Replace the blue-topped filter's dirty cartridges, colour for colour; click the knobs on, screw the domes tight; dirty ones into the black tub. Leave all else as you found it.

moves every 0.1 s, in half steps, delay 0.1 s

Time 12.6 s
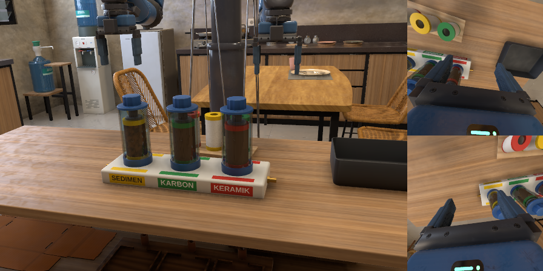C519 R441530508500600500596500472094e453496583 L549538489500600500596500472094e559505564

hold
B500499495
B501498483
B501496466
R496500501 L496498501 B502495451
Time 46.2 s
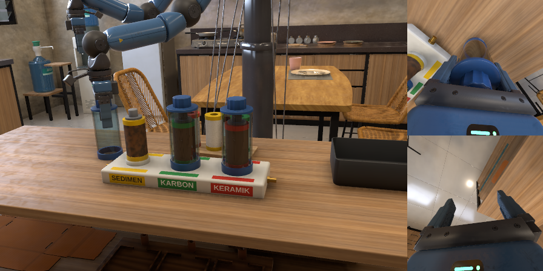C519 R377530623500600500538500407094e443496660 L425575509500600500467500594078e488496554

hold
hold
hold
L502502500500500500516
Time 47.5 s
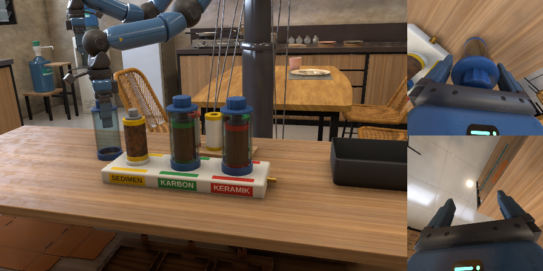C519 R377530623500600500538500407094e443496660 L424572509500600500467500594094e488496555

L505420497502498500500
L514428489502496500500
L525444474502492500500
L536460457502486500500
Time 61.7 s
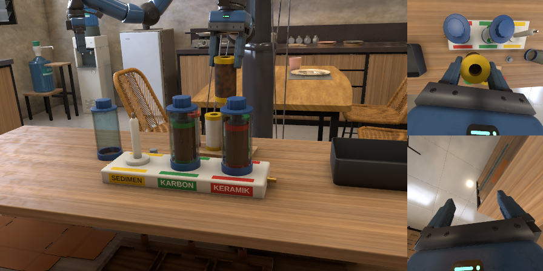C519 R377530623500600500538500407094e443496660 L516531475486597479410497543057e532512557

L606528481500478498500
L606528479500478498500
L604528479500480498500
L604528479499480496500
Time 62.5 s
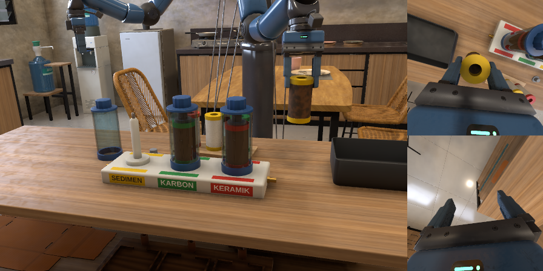C519 R377530623500600500538500407094e443496660 L562544466496597476401499512057e545511555

L604526477498478498500
L604526477496478499500
L604526477496478499500
L602526478496480499500
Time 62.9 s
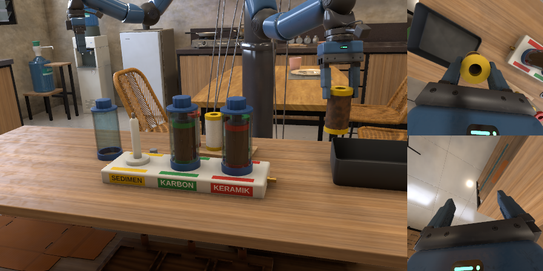C519 R377530623500600500538500407094e443496660 L585551462500597474400499496057e554507549

L598524479495480497500
L582520482498482498500
L559514487498488498500
L535508490498494498500
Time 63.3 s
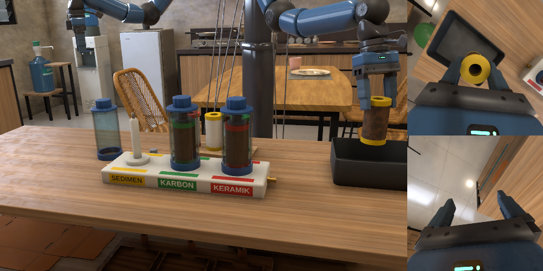C519 R377530623500600500538500407094e443496660 L606557457505596472402500481057e563501543

hold
hold
hold
hold
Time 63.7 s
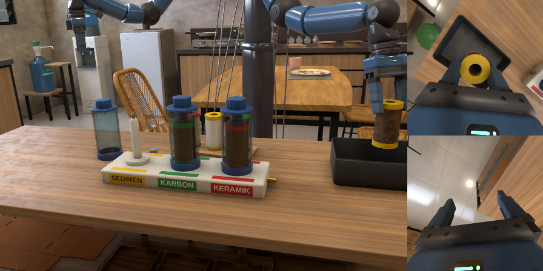C519 R377530623500600500538500407094e443496660 L611558456506596471402500478057e565499541

L500498502
L500502502
L500520502
L500542502
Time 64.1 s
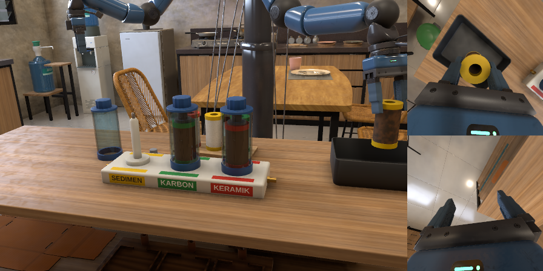C519 R377530623500600500538500407094e443496660 L611559456506596471402500479057e565499541

L500562500
L500572500
L500560500
L502542500
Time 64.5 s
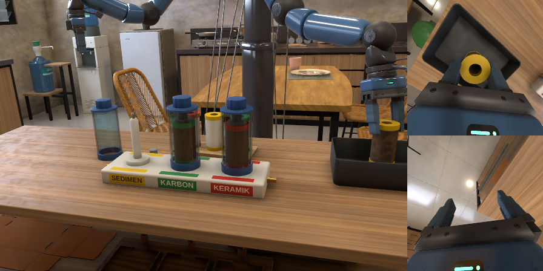C519 R377530623500600500538500407094e443496660 L611573456506596472402500479057e566497540

L500528502
L500516502
hold
L498504502
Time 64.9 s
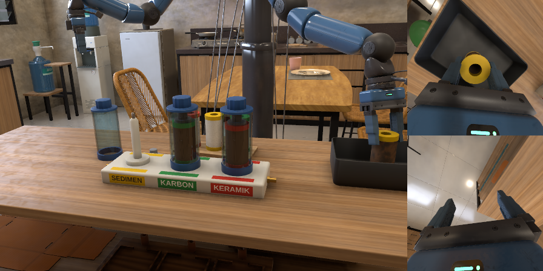C519 R377530623500600500538500407094e443496660 L611578456506596471402500478057e568495537

hold
hold
L500504502500500500522
hold
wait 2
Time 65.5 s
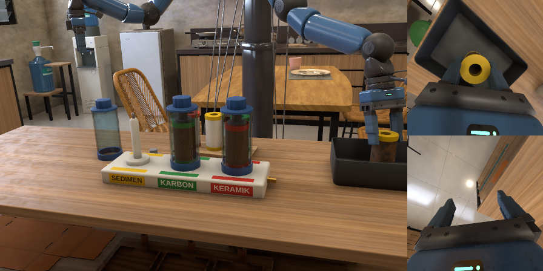C519 R377530623500600500538500407094e443496660 L611578456507595471402500478057e568495537

L500504500
hold
L500486500
L500462500
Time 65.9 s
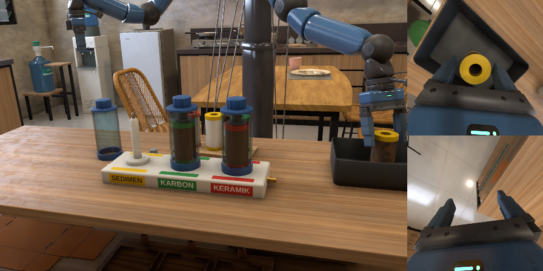C519 R377530623500600500538500407094e443496660 L611579456507596471402500478079e568495537

L495448503
L489444506502504500500
L471454517504512499500
L445466530507522496500
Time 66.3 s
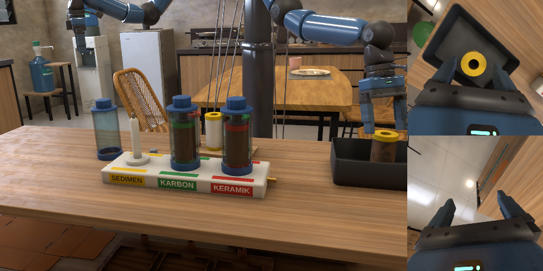C519 R377530623500600500538500407094e443496660 L610569457507596471402501480079e565499541

L423478541509530494500
L412486546511534494500
L409494551511536494500
L409498551511536494500
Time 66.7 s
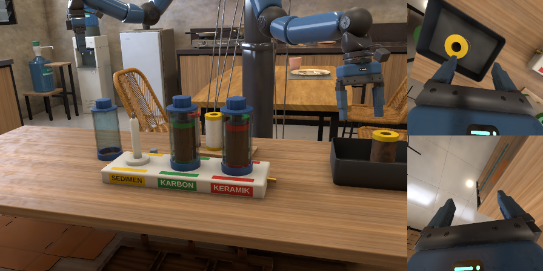C519 R377530623500600500538500407094e443496660 L595563465505597476400505500079e556507551

L409500551511536495500
L408502549511538495500
L408502549509538496500
L406502549509536496500
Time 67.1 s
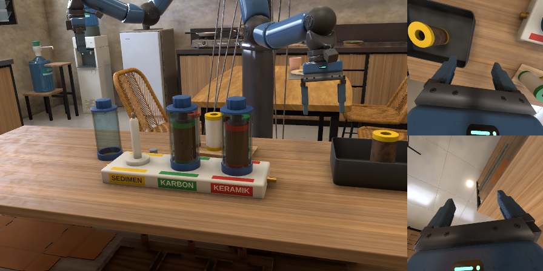C519 R377530623500600500538500407094e443496660 L575563476504598482404509528079e546513561

L407502551510536498500
L409502551510538498500
L408502549510538498500
L408504549508538500500
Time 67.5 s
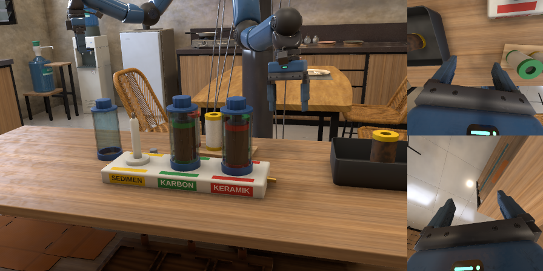C519 R377530623500600500538500407094e443496660 L554563487503599488416509554079e539517572

L410504548508536500500
L410504548508536500500
L408504549508538500500
L408506549508538500500
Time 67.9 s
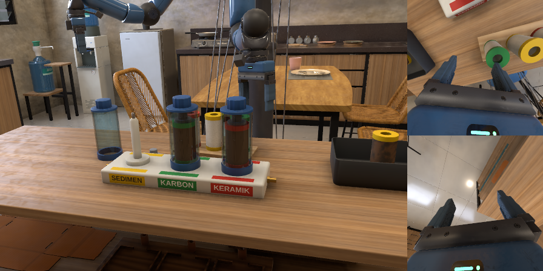C519 R377530623500600500538500407094e443496660 L534564498502600493435506576079e536518580

L410508546506536501500
L411512544507536503500
L426514537505530503500
L446514526504522501500
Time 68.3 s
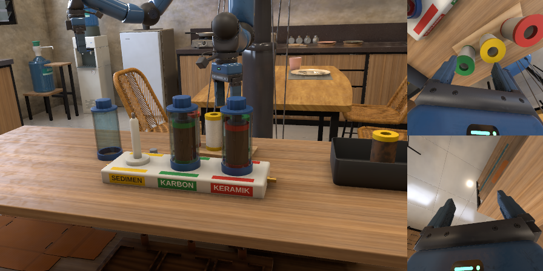C519 R377530623500600500538500407094e443496660 L514566508501600498459502591079e535518585

L468510515502512502500
hold
L498500500
hold
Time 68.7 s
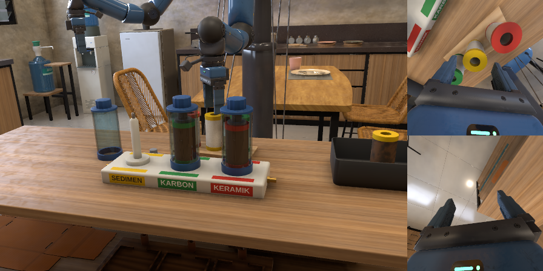C519 R377530623500600500538500407094e443496660 L506568512500600500469500595079e535518586

hold
L500522500
L502542502500502500500
L502544502
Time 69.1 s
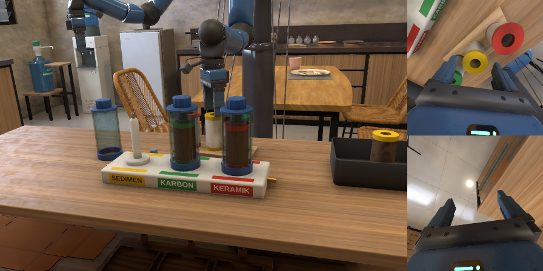C519 R377530623500600500538500407094e443496660 L506571512500600500469500595079e535518586

L500534500500500500500
L500520500
hold
hold
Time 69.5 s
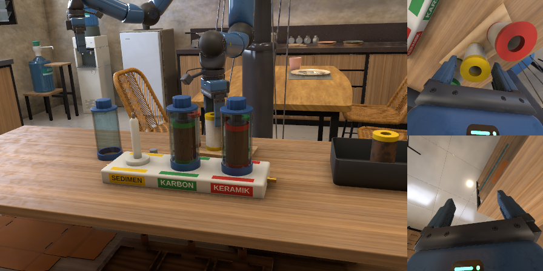C519 R377530623500600500538500407094e443496660 L506577512500600500469500595079e535518586

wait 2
L500500500500500500460
L500500500500500500460
L500498500500500500460
L500498500500500500460
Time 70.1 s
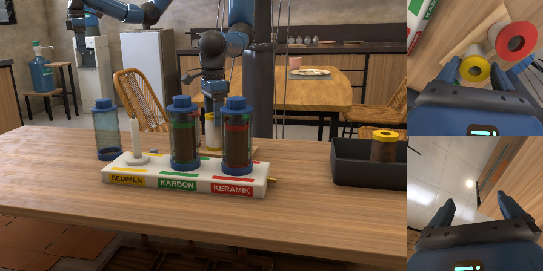C519 R377530623500600500538500407094e443496660 L506577512500600500469500595063e535518586

L500500500500500500460
L500500500500500500490
L500496500500500500490
L500476500500500500490
L500454498
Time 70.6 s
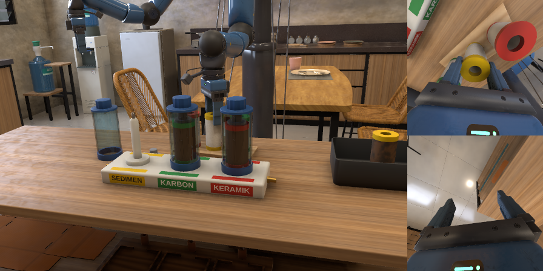C519 R377530623500600500538500407094e443496660 L506576512500600500469500595055e535518586

L492440490498498500500
L482434475498496500500
L464432459498492500500
L447434446498488500500
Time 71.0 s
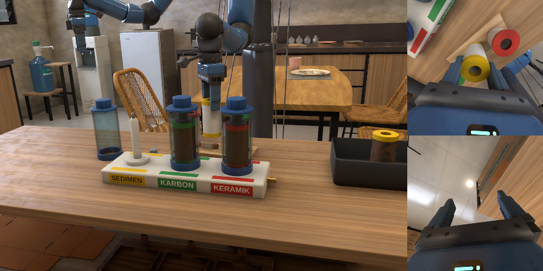C519 R377530623500600500538500407094e443496660 L504563508500600499467501594055e534518583

L434440443498488500500
L430442443498486502500
L428444444497486503500
L427444446497486503500
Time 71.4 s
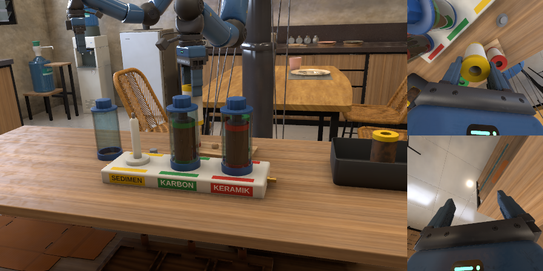C519 R377530623500600500538500407094e443496660 L489550495499600498458502591055e525515567

L427444446497486503500
L427446446498488502500
L425448447498488502500
L425450449500486502500
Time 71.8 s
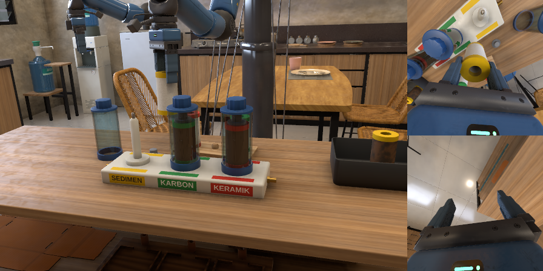C519 R377530623500600500538500407094e443496660 L473538484498600496449503586055e514507552

L426460453502486502500
L430474460504486499500
L443490472505490497500
L461502480503494497500
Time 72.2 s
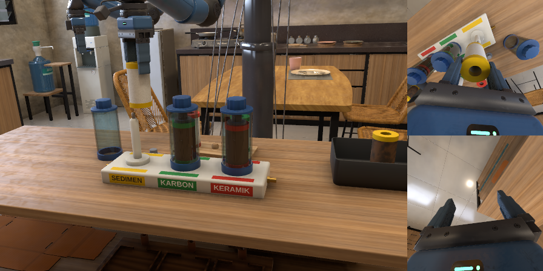C519 R377530623500600500538500407094e443496660 L457531474499600499440501580055e502495539

L481504490502496500500
hold
hold
hold
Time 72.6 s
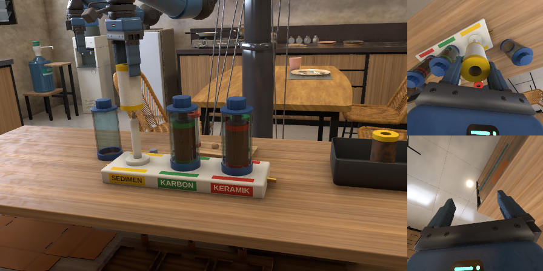C519 R377530623500600500538500407094e443496660 L453532472500600500438500579055e498490535

hold
hold
L500526500
L500554500
L500574500
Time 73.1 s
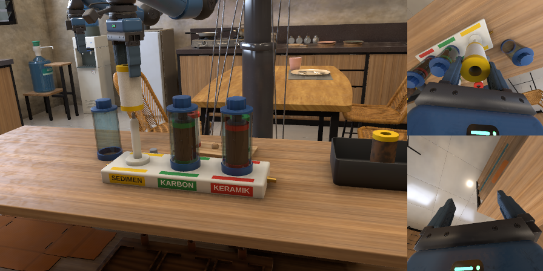C519 R377530623500600500538500407094e443496660 L453534472500600500438500579055e498490536

L500584500
L500590500
L500588500
L500572502
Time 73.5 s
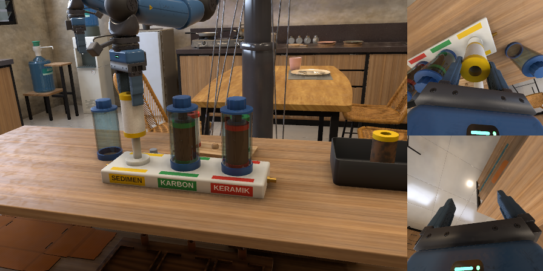C519 R377530623500600500538500407094e443496660 L453553471500600501438500579055e499491537

L500554502
L500534500
L500520500
hold
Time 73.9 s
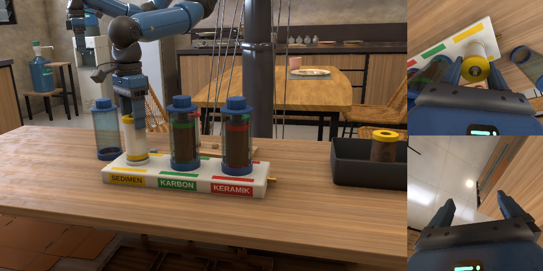C519 R377530623500600500538500407094e443496660 L453566472500600500438500579055e498490535

hold
hold
hold
L500504502500500500523
hold
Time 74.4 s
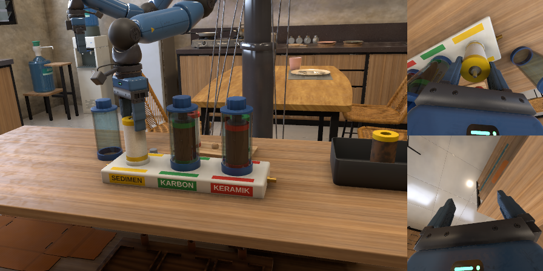C519 R377530623500600500538500407094e443496660 L453567471500600500438500579055e498489535

hold
L500502500
L500498498
hold
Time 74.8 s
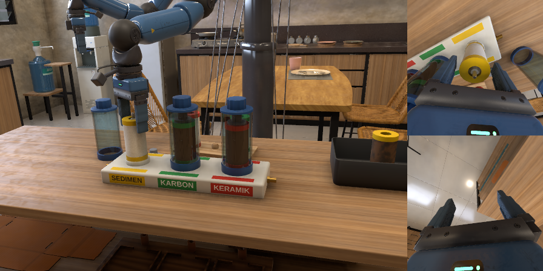C519 R377530623500600500538500407094e443496660 L453567472500600500438500579078e498490535

L502486500
L502466500
L502454502
L505454505
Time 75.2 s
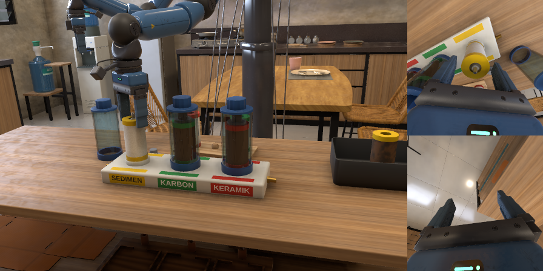C519 R377530623500600500538500407094e443496660 L453562471500600500438500579078e498491536

L515468513
L529488522
L536514535500502498500
L537538547500504498500
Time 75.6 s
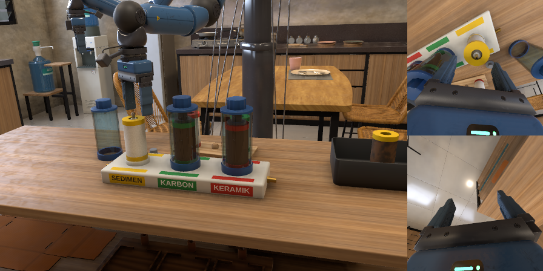C519 R377530623500600500538500407094e443496660 L458557475500600500438500579078e502496540

L527556558500506498500
L510568563500508500500
L496574566500508500500
L492576565500508500500
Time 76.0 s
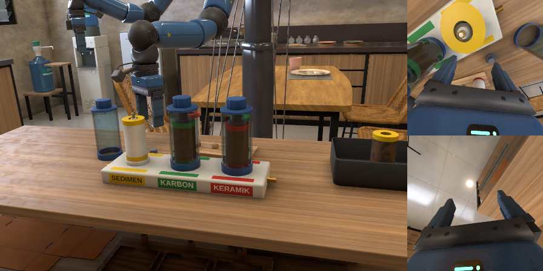C519 R377530623500600500538500407094e443496660 L462570488500600499442501582078e508505551

L492574565502508502500
L493568561502508502500
L495558550500506500500
L496542538500504500500
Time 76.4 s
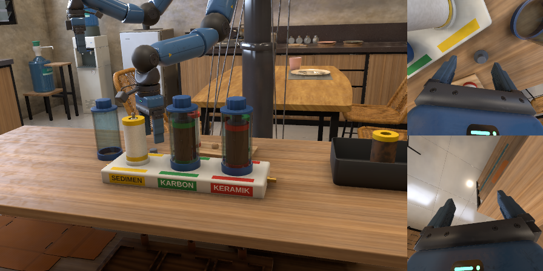C519 R377530623500600500538500407094e443496660 L460586502501600500447500585078e511509560

L499524523500504502500
hold
hold
hold
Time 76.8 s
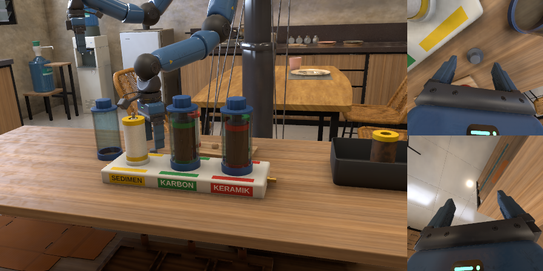C519 R377530623500600500538500407094e443496660 L460591506500600500449500586078e512511563

hold
hold
L498518500500500500472
L498536498
L498538498
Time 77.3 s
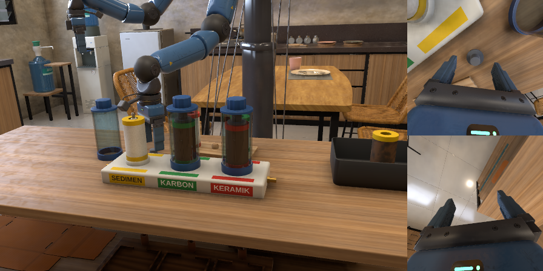C519 R377530623500600500538500407094e443496660 L459594506500600500449500586078e511510562

L500528498
L500516500
hold
hold
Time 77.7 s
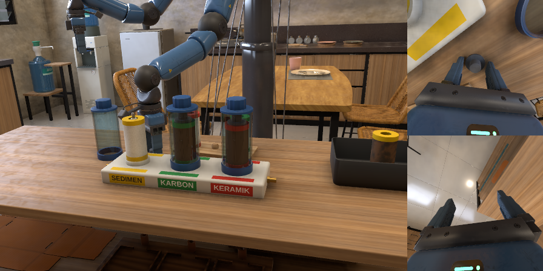C519 R377530623500600500538500407094e443496660 L459599505500600500449500586050e509509559

hold
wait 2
L500500500500500500460
L500498500500500500460
L500498500500500500460
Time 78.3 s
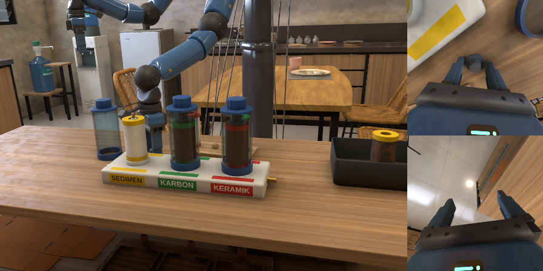C519 R377530623500600500538500407094e443496660 L459599505500600500449500586050e509509560

L502500502500500500460
L502500502500500500467
hold
L500486498
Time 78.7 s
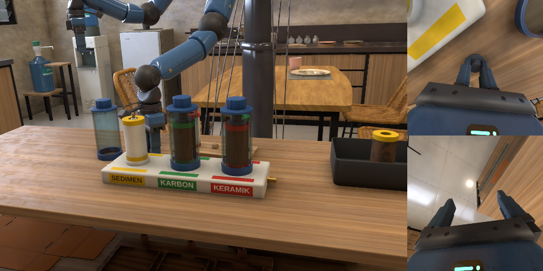C519 R377530623500600500538500407094e443496660 L459599505500600500449500586023e509509560

L500464498
L498438492500498500500
L498418480500496500500
L495404468500494500500
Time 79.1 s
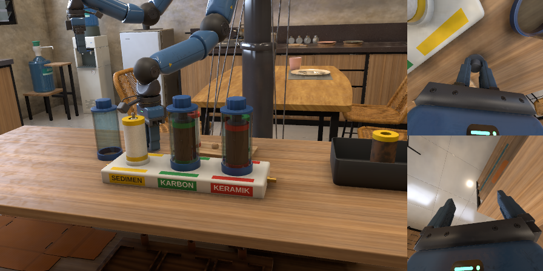C519 R377530623500600500538500407094e443496660 L459591504500600500449500586023e511510561

L493402460500494498500
L492404455500494498500
L491404451500494500500
L490408445500494500500
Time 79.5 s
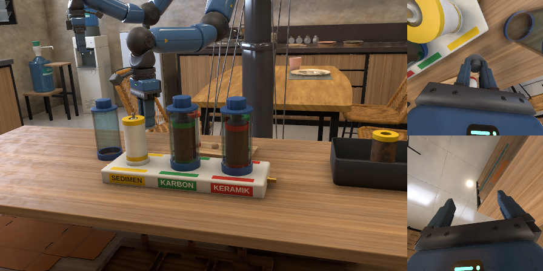C519 R377530623500600500538500407094e443496660 L458570496500600499445500583023e509508558

L490416435500494500500
L489436429500492500500
L489462429500492500500
L491488439
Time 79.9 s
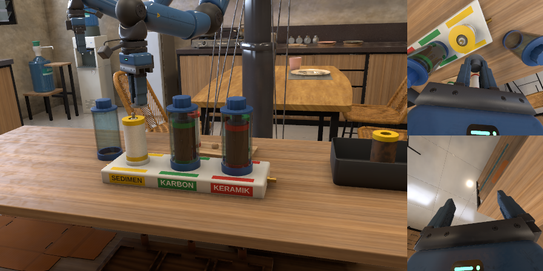C519 R377530623500600500538500407094e443496660 L455552482500600500441500581023e503500546

L492508455500496500500
L496514474
L498506490
L500500500
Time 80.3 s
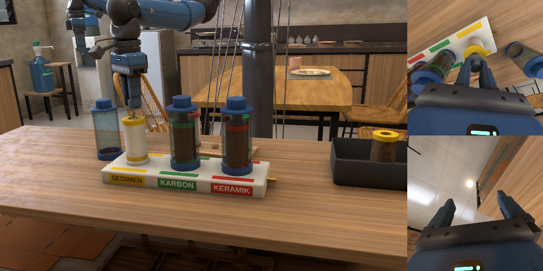C519 R377530623500600500538500407094e443496660 L454552472500600500438500578023e500492537

hold
hold
L500506500
L500514500
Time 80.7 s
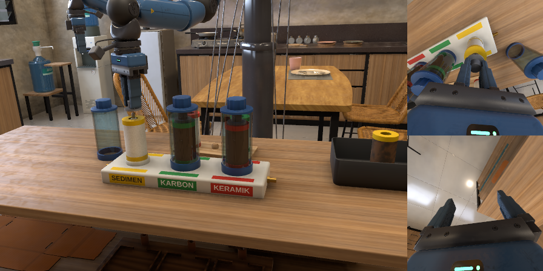C519 R377530623500600500538500407094e443496660 L454552472500600500438500579023e500492537

L500518500
L500520500
L500520502
L500516500
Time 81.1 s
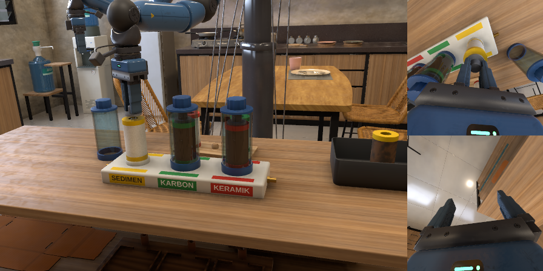C519 R377530623500600500538500407094e443496660 L453557472500600500438500579023e499492537

L500510502
hold
hold
hold
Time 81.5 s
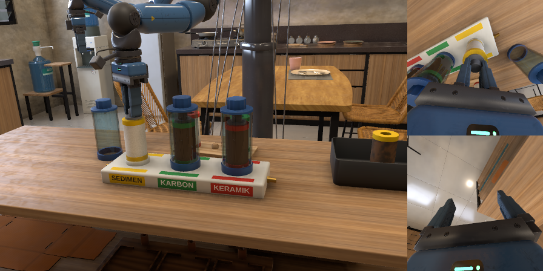C519 R377530623500600500538500407094e443496660 L453558472500600499438500579023e499492537

L502516500
L502526502
L502534502
L502542502
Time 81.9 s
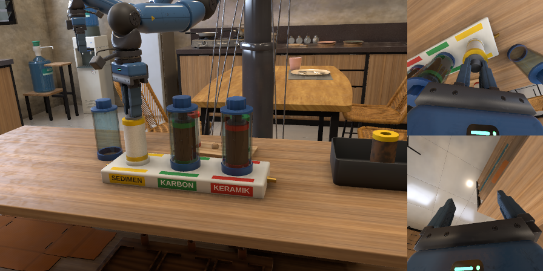C519 R377530624500600500538500407094e443496660 L453558472499600499438500579023e499491536

L502544502
hold
hold
hold
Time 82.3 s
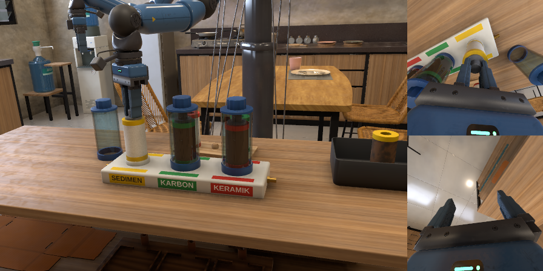C519 R377530624500600500538499407094e443496660 L453559472499600499438500578023e499491536

L502514502
L502496502
L503492503
hold
